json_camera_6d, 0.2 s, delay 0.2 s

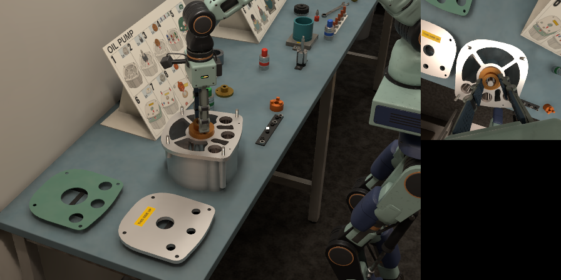R -22 -54 1677, 1 81 59, -23 -57 79, 41. Base. Camera 1101, -1 -81 -59
{"arm": {"position": [-0.022, -0.054, 1.677], "rotation": [-0.974, 0.145, -0.177, -0.228, -0.568, 0.791], "gripper": 0.041}, "base": [0.000, 0.000, 0.000]}

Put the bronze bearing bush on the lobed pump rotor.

{"arm": {"position": [-0.021, -0.044, 1.684], "rotation": [-0.974, 0.143, -0.178, -0.228, -0.572, 0.788], "gripper": 0.031}, "base": [0.000, 0.000, 0.000]}
